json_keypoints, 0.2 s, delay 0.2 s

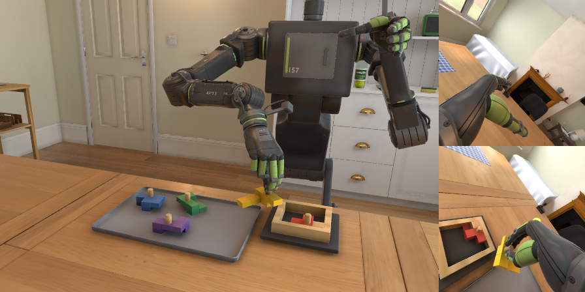R 538 -68 894, 4 3 -100, 85 52 5, 6, tips 15 35 124, 24 55 125, 6 58 125, -10 43 56, -22 42 51. L 506 107 1238, 68 -71 -18, -73 -69 -2, 96, tips 15 12 123, 21 -106 124, 4 -106 125, -13 -107 122, -28 -104 102. Camera 1300 -6 1226, -93 -22 -30, -24 97 2
{"right": {"points": [532.3, -71.6, 1013.5, 526.4, -75.2, 893.0, 548.7, -61.5, 894.3], "thumb": [15.3, 35.3, 123.8], "index": [24.0, 55.4, 124.8], "middle": [6.0, 57.9, 125.4], "ring": [-9.8, 42.8, 55.9], "little": [-21.7, 41.6, 51.1]}, "left": {"points": [424.9, 192.6, 1259.5, 464.1, 67.1, 1237.5, 548.4, 146.7, 1239.4], "thumb": [15.0, 12.0, 123.1], "index": [21.1, -105.6, 124.2], "middle": [4.0, -106.2, 125.3], "ring": [-12.5, -106.9, 121.5], "little": [-28.1, -104.4, 102.2]}}

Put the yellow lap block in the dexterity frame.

{"right": {"points": [507.5, -19.7, 1013.8, 504.7, -21.5, 893.5, 524.1, -16.7, 894.6], "thumb": [15.3, 45.3, 120.7], "index": [23.2, 52.0, 123.6], "middle": [5.6, 51.7, 122.8], "ring": [-9.9, 43.0, 55.7], "little": [-21.0, 40.8, 51.7]}, "left": {"points": [424.8, 192.7, 1259.4, 464.0, 67.2, 1237.5, 548.4, 146.9, 1239.4]}}
